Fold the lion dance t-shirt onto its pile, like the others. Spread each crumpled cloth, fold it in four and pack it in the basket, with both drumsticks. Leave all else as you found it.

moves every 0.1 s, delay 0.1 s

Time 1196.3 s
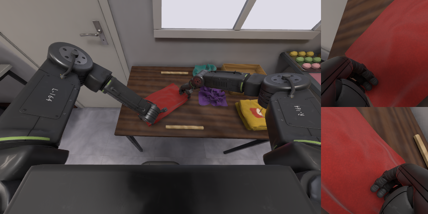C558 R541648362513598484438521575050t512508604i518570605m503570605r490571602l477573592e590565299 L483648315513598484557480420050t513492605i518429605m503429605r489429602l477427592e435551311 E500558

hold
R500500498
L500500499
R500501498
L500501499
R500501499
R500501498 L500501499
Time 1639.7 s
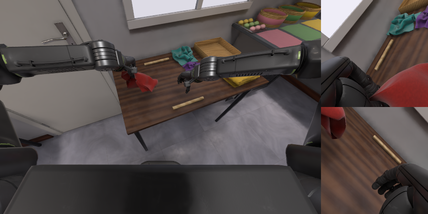C558 R529607345500600500460500592062t513502604i518577605m503577605r490577603l477578591e600533291 L468589348502599514480514403002t514473605i519458606m507459606r489460603l477460592e392540289 E500558

hold
hold
hold
R499500499 L499500498
hold
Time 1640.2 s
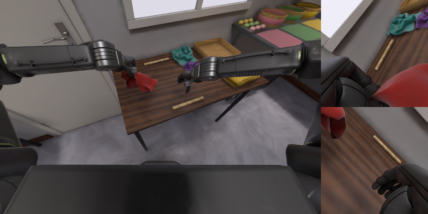C558 R529607345500600500460500592062t513502604i518577605m503577605r490577603l477578591e600533291 L468589348502599514481514403002t514473605i519458606m507459606r489460603l477460592e392540289 E500558

hold
hold
hold
hold
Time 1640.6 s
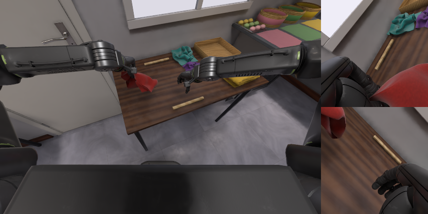C558 R529608345500600500460500592062t513502604i518577605m503577605r490577603l477578591e600533291 L468589348502599514481514403002t514473605i519458606m507459606r489460603l477460592e392540289 E500558

hold
R510495494500502500500e509504493
R520490488500505500500e521508483
R533485482500507500500e530506472
R540482479500509499500
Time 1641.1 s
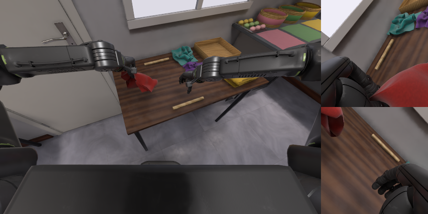C558 R531607344500600500461500592062t513502604i518577605m503577605r490577603l477578591e603534289 L468589348502599514481514403002t514473605i519458606m507459606r489460603l477460592e392540289 E500558

R541481479500509499500
R537483481500509499500
R526488486
hold
